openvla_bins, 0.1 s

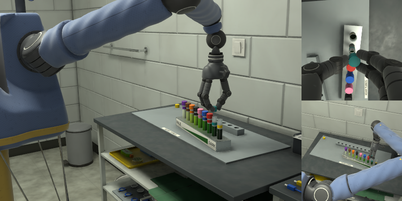R 258 20 1441, 2 97 23, -94 10 -33, 13, tips 0 -16 176, 15 19 178, -15 20 177. Camera 523, -3 -97 -22

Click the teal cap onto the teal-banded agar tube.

128 128 128 128 128 128 1 128 128 128 128 128 128 128 128 128
